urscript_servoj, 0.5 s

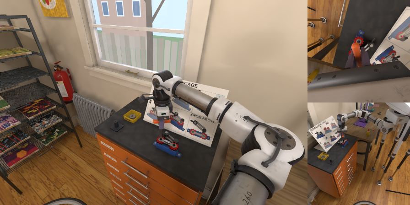R joints 63 101 -83 98 -79 95 -51, 741 -113 151, 1 0 -100, 100 -4 1, 15. Torso joints 686. Base. Head -8 33. Camera 258 -12 593, 83 -12 -55, -14 -99 0
servoj([1.0992, 1.7577, -1.4451, 1.7179, -1.3735, 1.6617, -0.8884])
rq_move(220)
set_torso([0.686])
set_base([0.000, 0.000, 0.0000])
set_head([-0.1382, 0.5772])

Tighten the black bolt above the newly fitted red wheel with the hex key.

servoj([1.0997, 1.6988, -1.3939, 1.7250, -1.4209, 1.7198, -2.0507])
rq_move(255)
